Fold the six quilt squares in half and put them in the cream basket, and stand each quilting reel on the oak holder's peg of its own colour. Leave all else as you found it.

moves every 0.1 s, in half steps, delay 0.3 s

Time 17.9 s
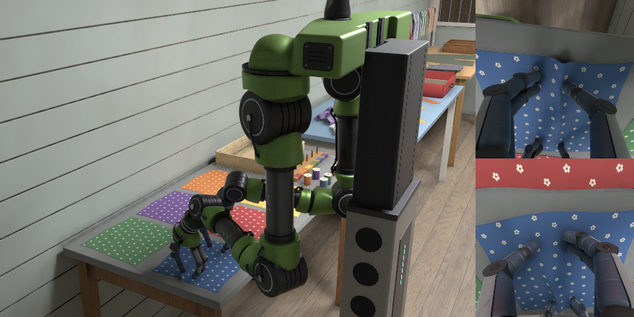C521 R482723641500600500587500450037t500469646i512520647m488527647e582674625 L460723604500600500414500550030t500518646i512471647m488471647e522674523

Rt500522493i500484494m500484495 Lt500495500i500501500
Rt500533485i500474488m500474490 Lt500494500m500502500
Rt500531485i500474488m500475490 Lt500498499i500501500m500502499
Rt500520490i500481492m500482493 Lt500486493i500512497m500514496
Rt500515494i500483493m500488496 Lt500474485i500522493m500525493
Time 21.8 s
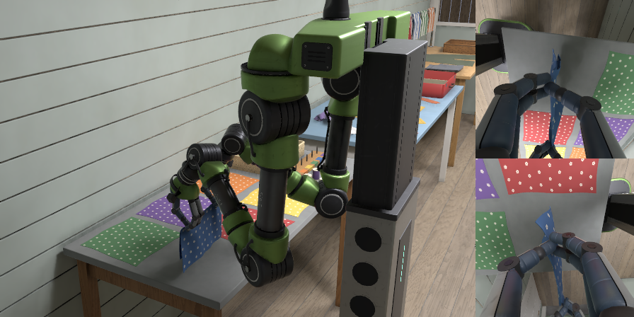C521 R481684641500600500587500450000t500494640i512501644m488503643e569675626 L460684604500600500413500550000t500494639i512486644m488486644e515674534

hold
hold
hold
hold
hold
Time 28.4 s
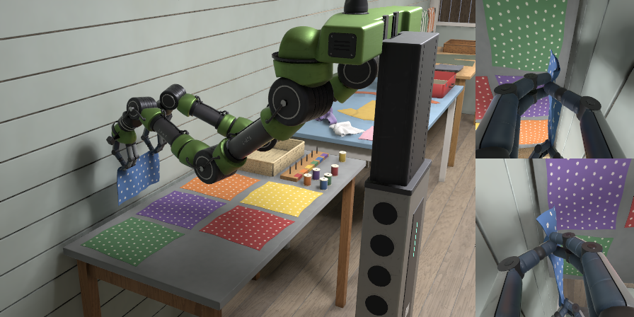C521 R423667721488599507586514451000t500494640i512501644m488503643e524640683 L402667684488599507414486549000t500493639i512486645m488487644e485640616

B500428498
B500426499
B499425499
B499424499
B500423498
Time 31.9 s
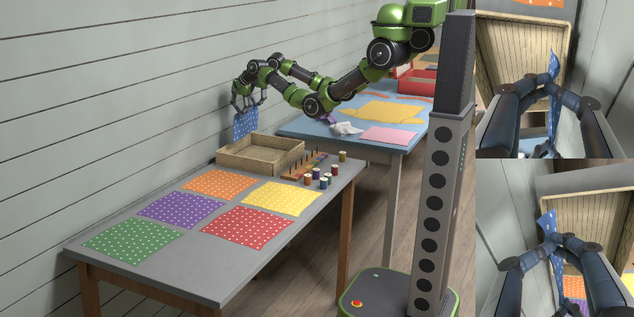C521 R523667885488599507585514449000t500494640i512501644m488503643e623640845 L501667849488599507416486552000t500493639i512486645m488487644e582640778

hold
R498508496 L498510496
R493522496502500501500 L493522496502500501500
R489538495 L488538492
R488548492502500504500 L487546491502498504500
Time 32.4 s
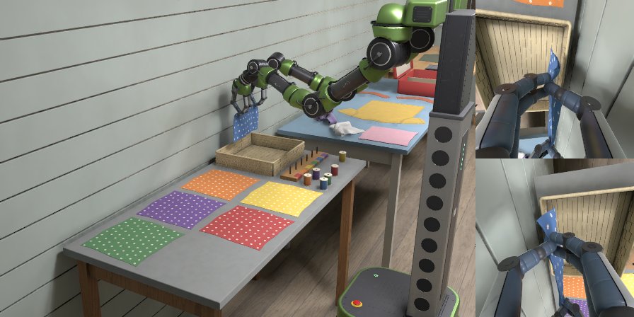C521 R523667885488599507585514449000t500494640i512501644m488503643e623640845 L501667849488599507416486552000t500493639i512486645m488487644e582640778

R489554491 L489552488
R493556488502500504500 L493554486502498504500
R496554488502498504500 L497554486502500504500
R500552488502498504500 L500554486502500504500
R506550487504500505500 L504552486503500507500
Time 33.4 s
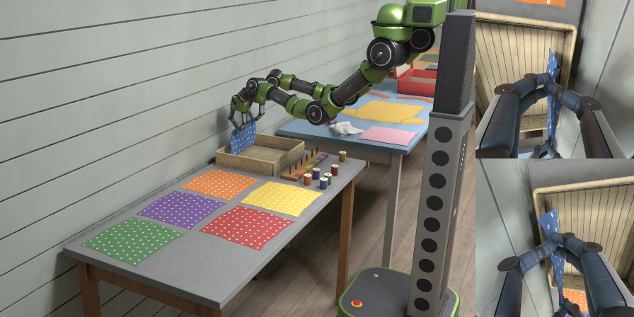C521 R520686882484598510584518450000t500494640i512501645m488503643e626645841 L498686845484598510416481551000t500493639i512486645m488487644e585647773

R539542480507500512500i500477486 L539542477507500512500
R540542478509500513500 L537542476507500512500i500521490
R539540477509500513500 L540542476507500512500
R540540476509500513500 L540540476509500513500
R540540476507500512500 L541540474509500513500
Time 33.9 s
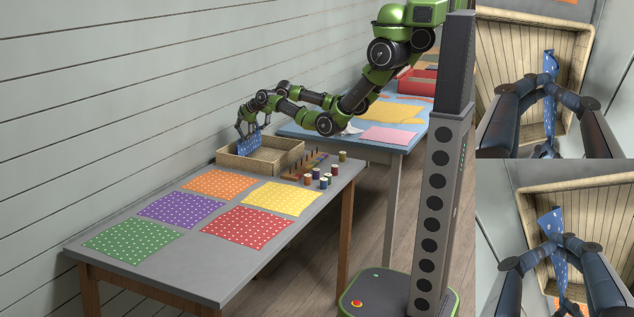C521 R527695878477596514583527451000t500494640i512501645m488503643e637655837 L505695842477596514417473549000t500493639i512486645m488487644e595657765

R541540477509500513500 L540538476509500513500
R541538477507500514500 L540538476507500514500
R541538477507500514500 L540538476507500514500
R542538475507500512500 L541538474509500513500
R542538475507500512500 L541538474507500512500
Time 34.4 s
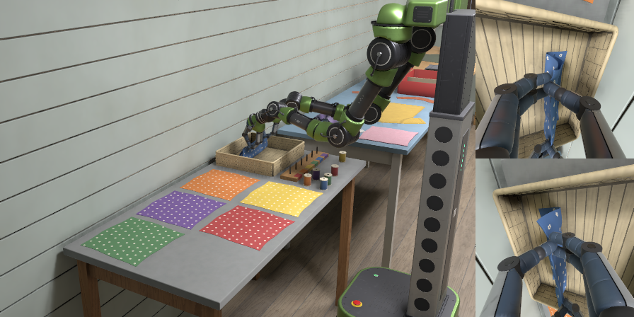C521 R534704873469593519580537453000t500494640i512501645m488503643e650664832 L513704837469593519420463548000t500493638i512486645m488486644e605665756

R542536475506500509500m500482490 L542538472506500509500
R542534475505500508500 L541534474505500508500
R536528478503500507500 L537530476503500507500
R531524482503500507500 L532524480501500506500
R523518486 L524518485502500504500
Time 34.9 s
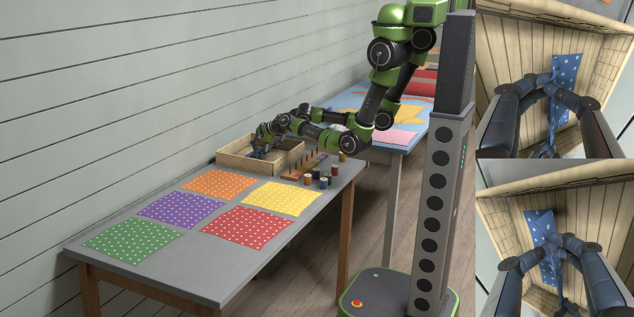C521 R543712868460589524576546455000t500494640i512501645m488503643e663670828 L521712832461589524424454545000t500493638i512486645m488486644e615670747

R517512492 L516510489
R510506495502502501500 L509506494
hold
hold
hold
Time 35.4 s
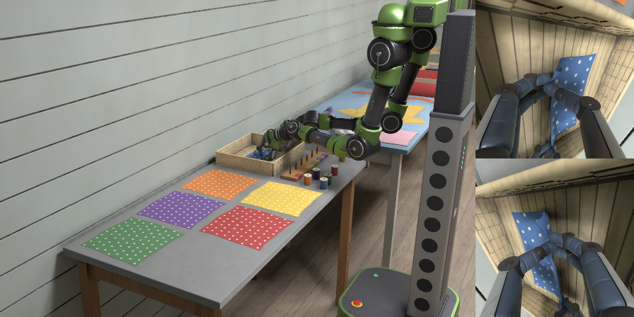C521 R548717865457587525575550456000t500494640i512501645m488503643e670672826 L527717828457587526426450545000t500493638i512486645m488486644e621673742

hold
R504502498 L504502498
R507506497 L506508494
R508510495 L508510495
R508510498 L506510494
R507506497 L505506496
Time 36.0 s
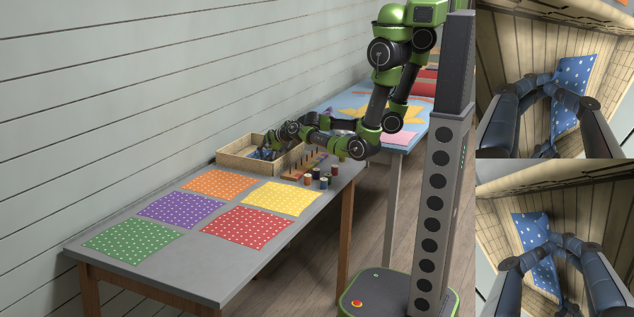C521 R549717865457587526574550456000t500494640i512501645m488503643e671672825 L527717828457587526426450544000t500493638i512486645m488486644e622673741

hold
hold
hold
Ri500478486m500483490 L501498498t500482487i500521490m500520491
Rt500511494i500489493m500493496 Lt500494495i500513494m500512495
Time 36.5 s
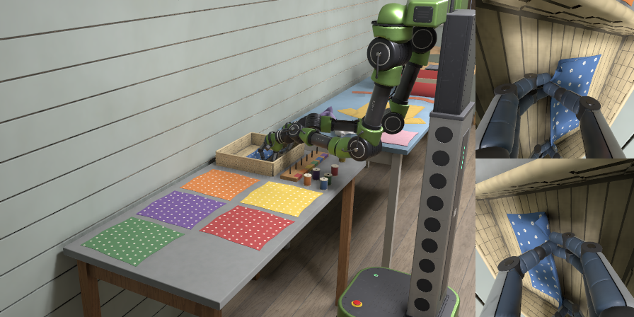C521 R550719864457587526574550456000t500494640i512501645m488503643e672672825 L528719828457587526426450544000t500493638i512486645m488486644e622673741

Rt500491502i500512500m500512502 Lt500519505i500497500m500496500
Rt500476505i500523501m500523503 Lt500534507i500485502m500485502
Rt500472506i500523502m500527503 Lt500535507i500482502m500482502
Ri500523502m500519502 Lt500526503
Rt500492501i500513501m500509501 Lt500512500
Rt500499500i500507500m500505501 Lt500504500i500495500
Rm500505500 Li500495500m500496500
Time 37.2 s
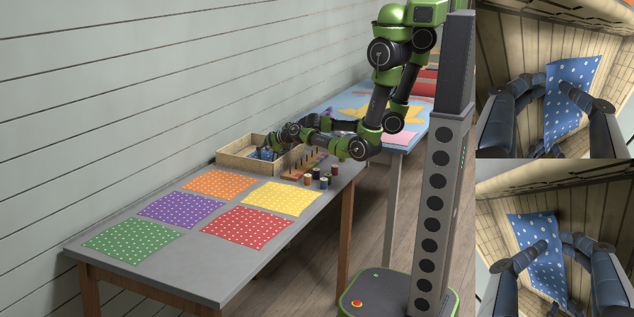C521 R550719864457587526574550455018t500481644i512514645m488517645e672672825 L528719828457587526426450544018t500514644i512479646m488479646e622673741

Ri500504501m500505501 Li500495501m500495501
Ri500504501m500506501 Li500495501
R503500499i500505501 L503500499i500494501
R503498499m500506501 L503498499m500495501
R503496499i500505501m500506501 L503496499
R503496499m500506501 L504496498i500495501m500495501
R501494498 L502494497
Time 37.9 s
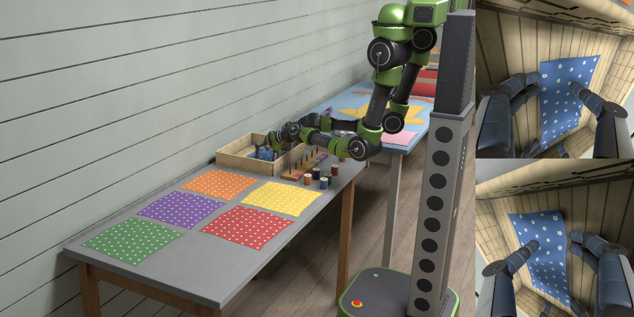C521 R550718864457586526574550456044t500468646i512529646m488529646e672672825 L528719828457587526426450544044t500531645i512471646m488471646e622673741

R501492498i500503500 L501492498
R501492498 L501492498
R501490498i500499500m500501500 L502490501i500501500m500501500
R503488499i500497500m500497500 L502486501i500503499m500503499
R503484499 L502484501
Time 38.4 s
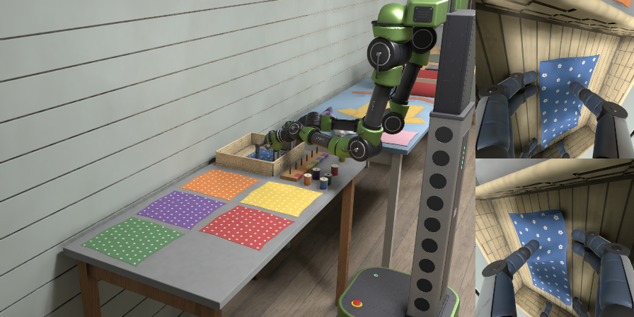C521 R550717864457587526574550455048t500468646i512533647m488534647e672672825 L528718827458587526425450544048t500531645i512466647m488466647e622673741

R502478501498500496500m500496500 L501478498498500499500i500503500
R500470500495500492500 L501472498496500495500m500501500
R499458502491500487500 L498460499493500488500
R498448499489500484500 L497448501490500482500
R497436501485500479500 L497436501486500477500
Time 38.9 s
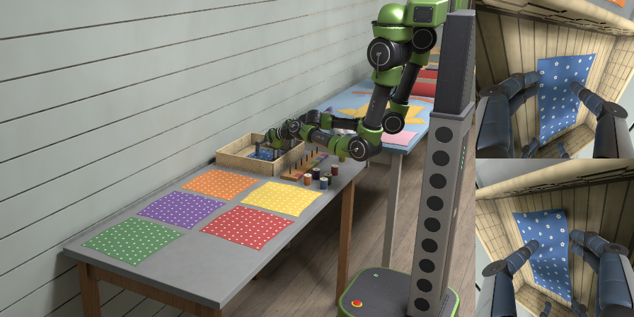C521 R550715864458587526575549455046t500468646i512531647m488531647e672672825 L528715828458587525425451545046t500531645i512469646m488469646e622673741

R498428499484500473500 L499426502482500472500
R498418499482498469500 L502418501481500471500
R498412499482498469500 L501412503480500468500
R497412501480500468500 L499414502480500468500
R499418502482500469500 L499418502480500468500
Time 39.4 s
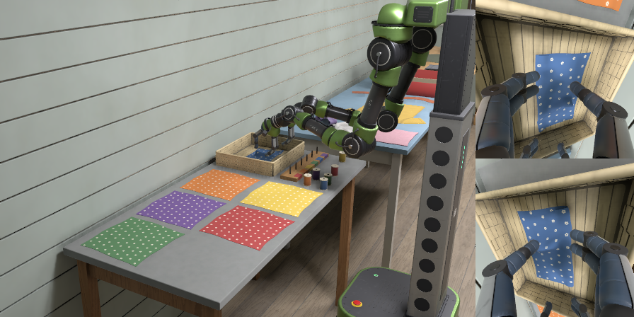C521 R550703864471594518580534451045t500468646i512531647m488530647e665670827 L528703828471594518419466548045t500531645i512470647m488469646e617671745

R499434502482500472500 L500434500482500472500
R500448500485500476500 L500448500485500476500
R500466500489500481500 L501466498489500481500
R501476498491500485500 L500476500493500486500
hold
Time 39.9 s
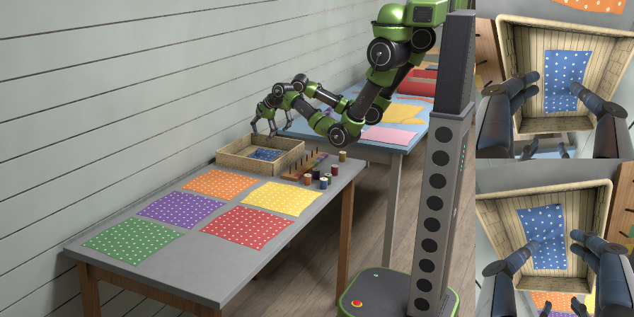C521 R550688864492600505585510449045t500468646i512531647m488530647e650664832 L528688828492600505414490551045t500531645i512470647m488469646e605665757

L501494498498500496500
R503498499
hold
hold
hold
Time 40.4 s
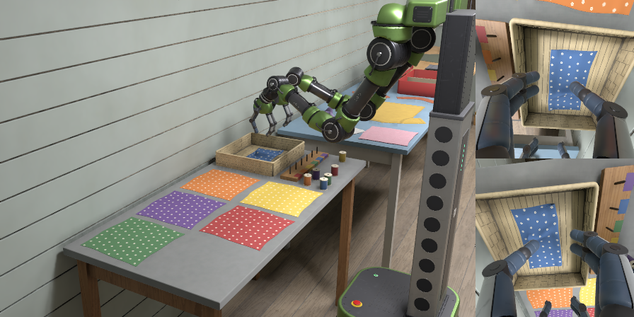C521 R550684864500600500586500449045t500468646i512531647m488530647e643660834 L528684828500600500414500551045t500531645i512470647m488469646e600661762

hold
R502500501
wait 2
R494512501 L494512501
R484528502 L487528506
R473550504 L475550510
R465564506 L469564511
R464574508 L466574512
R467578507 L469578511
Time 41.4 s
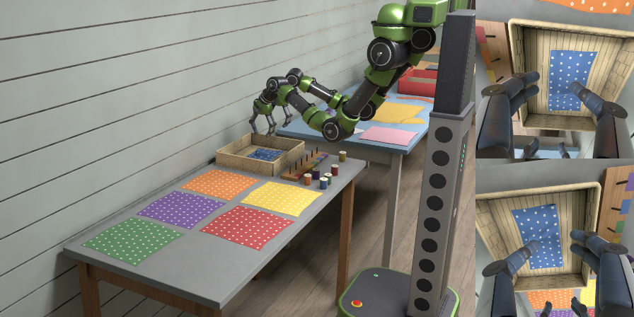C521 R549686865500600500586500449045t500468646i512531647m488530647e642659834 L527686828500600500414500551045t500531645i512470647m488469646e600661762

R472580506 L474580511
R477580506 L479580510
R480580506 L483582508
R485580505 L486580507
R491574503 L490572505
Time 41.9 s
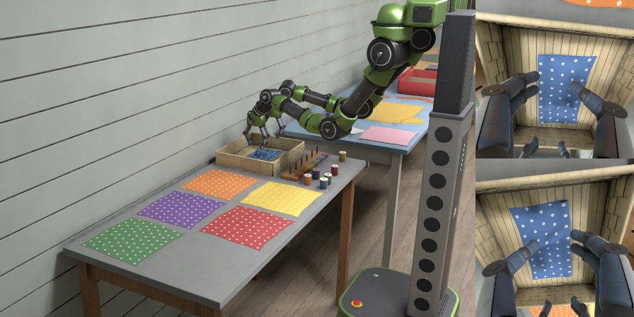C521 R541701866501600500586499449045t500468646i512531647m488530647e639657835 L520701831500600500414500551045t500531645i512470647m488469646e597660763

R493560503 L493560503
R498544503 L497544501
R499528502 L500528500
R502516501 L502514501
hold
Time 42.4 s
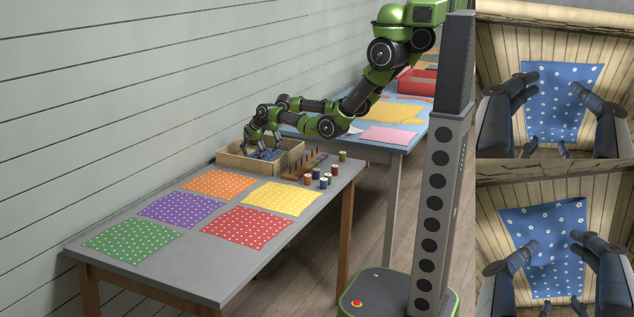C521 R538717867501600500586499449045t500468646i512531647m488530647e637655836 L517717832500600500414500551045t500531645i512470647m488469646e595658764

hold
Rm500500499
L501500498
Ri500500499
Li500499500
R503500499 L501502498
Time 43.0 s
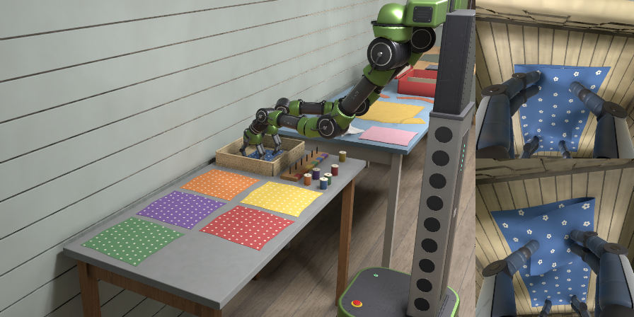C521 R537721868500600500586500449045t500468646i512531647m488530646e636654836 L517721832500600500414500551045t500531645i512470647m488469646e595658764

R502502501
R501500503500502500500 L500502500
R500500507500504500500 L496502502
R497500512500506500500i500500501 L493502503
R495500516500508500500m500500501 L491500503
R494500517500508500500 L488500504i500501500
R495500516500508500500 L488502504
R496502517502508501500i500499500 L488502504
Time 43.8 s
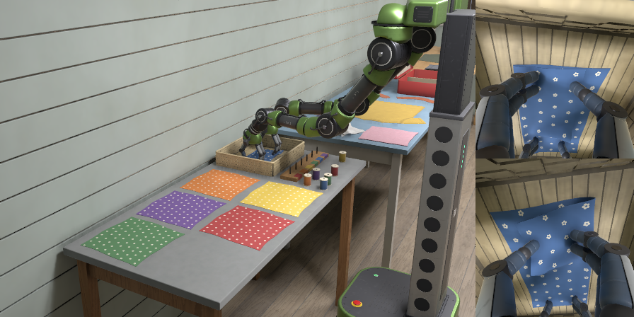C521 R537721868500600500585500447045t500468646i512531646m488531646e635654837 L516721833500600500414500551046t500531645i512469646m488469646e594657765

R497502515502506501500 L492502502
R497502512i500498500m500498500 L492500502
R500502507500502500500 Li500502500
Lt500501500
Lm500501500
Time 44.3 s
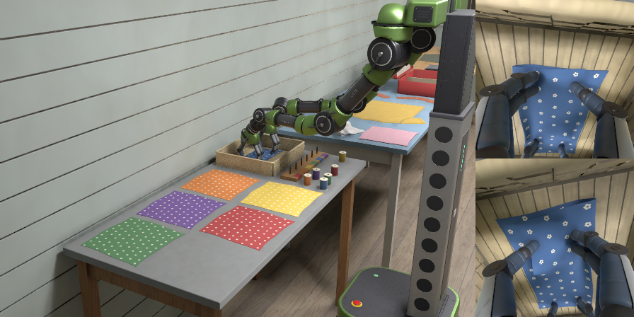C521 R536721872500600500582500442046t500468646i512531647m488532647e632651838 L514721834500600500414500551045t500531645i512469646m488469646e592655766

hold
R502502501
Rm500498500 Li500501501
Rm500498499
R503498499i500499499 L501498498
R503484499m500498499 L501484498
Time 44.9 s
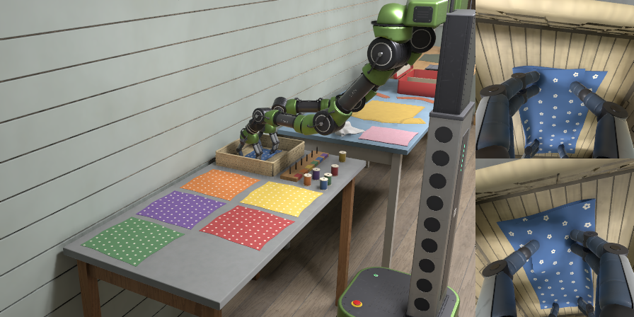C521 R535721873500600499581499442045t500468646i512531647m488531647e632651839 L513721834500600500414500551045t500532645i512470646m488470646e591654767

R503464499 L501464498
R503436499m500501500 L503438499
R504416500502498501500i500501501 L504416500500502500500
R508404503502496501500 L507404504i500499499
R510402507500494500500 L510402511
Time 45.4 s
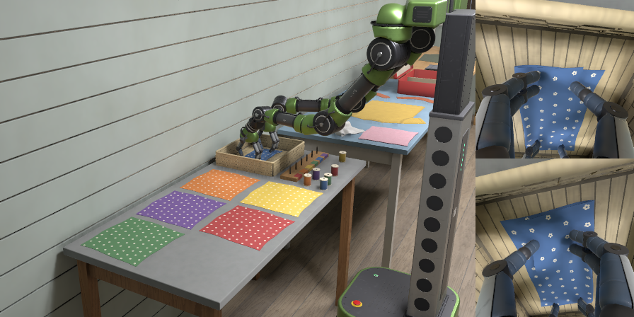C521 R535718873500600500581500442044t500468646i512529646m488529646e632651839 L513718834500600500414500551045t500532645i512470647m488470646e592655766

R514404511498494499500 L512402518500502500500
R516406515498492499500 L515406521
R518416516 L515416521
R517430514501494498500 L516430520
R515448510 L514448516
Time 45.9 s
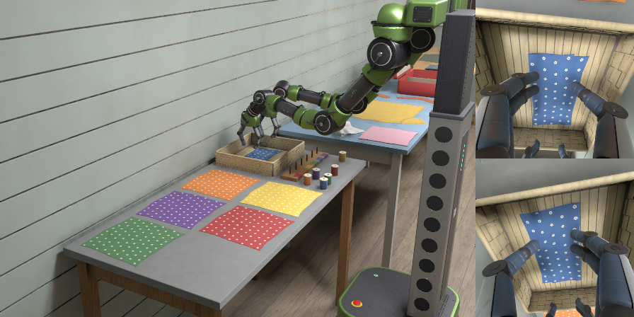C521 R537701874500600500583500444045t500468646i512531647m488530646e634653839 L514701835500600500414500552045t500532645i512470646m488470646e592655767

R510464507 L510464511500502500500
R507480504 L504480505
hold
hold
hold
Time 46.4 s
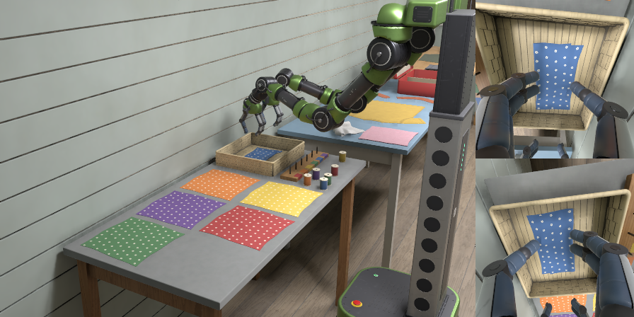C521 R540687877500600500585500447045t500468646i512530647m488530646e634652840 L516687840500600500415500553045t500532645i512469646m488470646e591652770

hold
B500505500
B500514500
B500526501
L498500492 B500536501
B500546501
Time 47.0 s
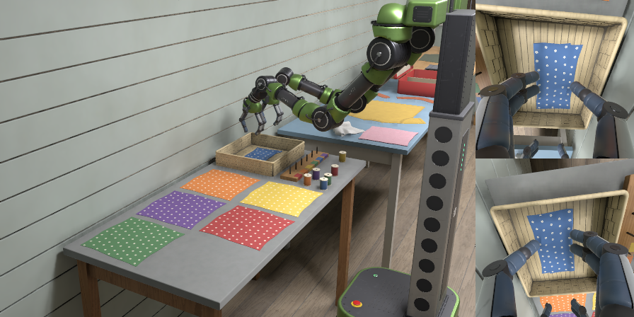C521 R539687877500600500585500447045t500468646i512530647m488530646e634652840 L516686839500600500415500553045t500532645i512469646m488470646e591652770

B500554501
B499561502
B499565502
B499568502
B500570502
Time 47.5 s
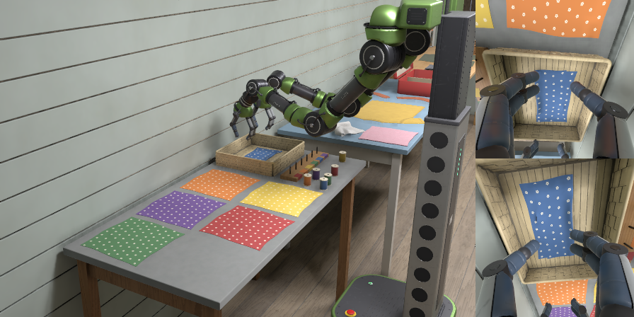C521 R527687857500600500585500447045t500468646i512530647m488530646e623652823 L504687820500600500415500553045t500532645i512469646m488470646e580652753

B500570502
B500568502
B499564502
B499559502
B500552502
